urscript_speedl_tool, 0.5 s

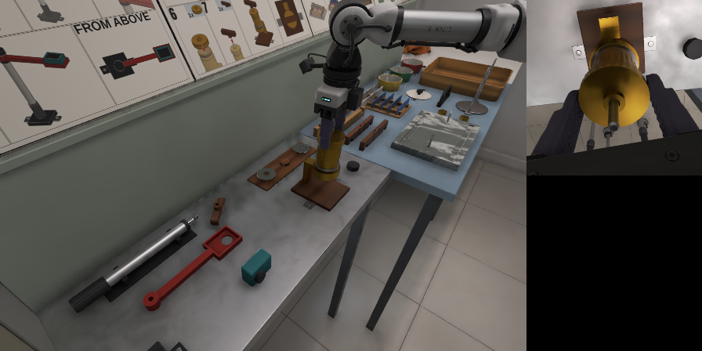R 143 335 540, 0 100 0, 57 0 82, 59. Camera 501, -1 63 77, 100 2 0

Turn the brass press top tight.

speedl(in_tool([0.000, 0.001, 0.001, -0.01, 0.00, 2.05]), a=5)
rq_move(133)
